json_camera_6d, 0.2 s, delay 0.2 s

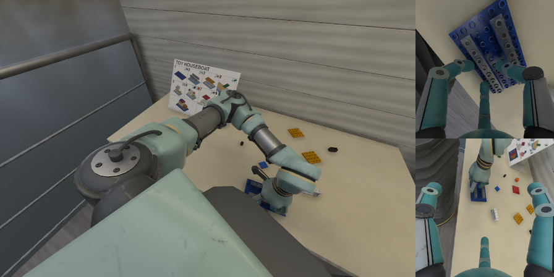R 394 182 240, -58 -7 81, 73 -50 47, 142, tips 0 -82 147, 71 41 147, -71 41 147. L 219 231 517, 2 62 79, 37 -74 57, 42, tips 0 29 147, 25 -14 147, -25 -15 146. Base. Camera 576, 0 -66 -75
{"right": {"position": [0.394, 0.182, 0.240], "rotation": [-0.376, -0.862, -0.340, 0.726, -0.502, 0.470], "gripper": 0.142, "thumb": [0.000, -0.082, 0.147], "index": [0.071, 0.041, 0.147], "middle": [-0.071, 0.041, 0.147]}, "left": {"position": [0.219, 0.231, 0.517], "rotation": [-0.931, -0.276, 0.241, 0.366, -0.737, 0.569], "gripper": 0.042, "thumb": [0.000, 0.029, 0.147], "index": [0.025, -0.014, 0.147], "middle": [-0.025, -0.015, 0.146]}, "base": [0.000, 0.000, 0.000]}

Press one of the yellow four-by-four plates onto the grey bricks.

{"right": {"position": [0.394, 0.181, 0.240], "rotation": [-0.377, -0.862, -0.339, 0.726, -0.502, 0.470], "gripper": 0.142, "thumb": [0.000, -0.082, 0.147], "index": [0.071, 0.041, 0.147], "middle": [-0.071, 0.041, 0.147]}, "left": {"position": [0.204, 0.149, 0.534], "rotation": [-0.902, -0.224, 0.368, 0.388, -0.795, 0.467], "gripper": 0.076, "thumb": [0.000, 0.046, 0.146], "index": [0.040, -0.023, 0.146], "middle": [-0.040, -0.023, 0.146]}, "base": [0.000, 0.000, 0.000]}
